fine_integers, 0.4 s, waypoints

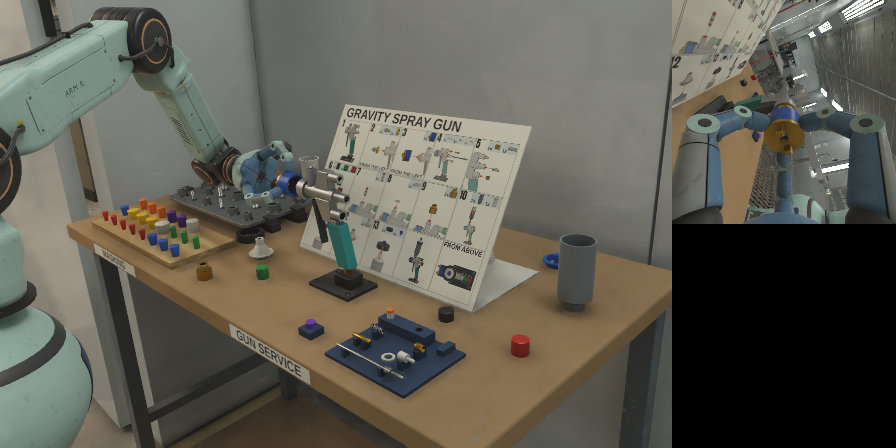R 486 21 944, -1 -100 0, -77 0 64, 36, tips 0 -25 132, 22 13 132, -22 13 132. Base. Camera -170 -836 1268, 62 70 -35, 73 -68 -7
48635,2135,94412,14603,-6906,6813,3551,0,-2540,13224,2215,1319,13231,-2242,1335,13227,0,0,0

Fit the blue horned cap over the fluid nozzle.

48593,1234,94512,14656,-6783,6681,2075,0,-1848,12921,1416,909,12831,-1292,801,12754,-1,-7,-2
